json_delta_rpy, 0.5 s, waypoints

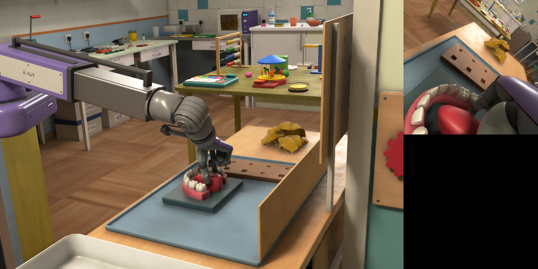R 698 -194 62, 0 0 -100, 41 91 0, 14, tips 15 21 122, 15 68 123, 7 32 70, -8 28 64, -17 31 56. Base. Camera 786 -1348 539, -9 95 -30, 100 8 -5

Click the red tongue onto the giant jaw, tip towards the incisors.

{"arm": {"position": {"x": 0.0, "y": 1.6, "z": -4.6}, "rotation": {"roll": 0.1, "pitch": -0.1, "yaw": 0.1}, "grip": 0.00, "thumb": {"thumb_x": 3.6, "thumb_y": 40.1, "thumb_z": -17.1}, "index": {"index_x": 7.5, "index_y": -41.7, "index_z": -17.9}, "middle": {"middle_x": -0.1, "middle_y": -0.1, "middle_z": 0.5}, "ring": {"ring_x": 0.0, "ring_y": 0.0, "ring_z": -1.2}, "little": {"little_x": 0.6, "little_y": -0.1, "little_z": 0.8}}, "base": {"forward": 0.1, "left": -0.1, "turn_left": 0.0}}
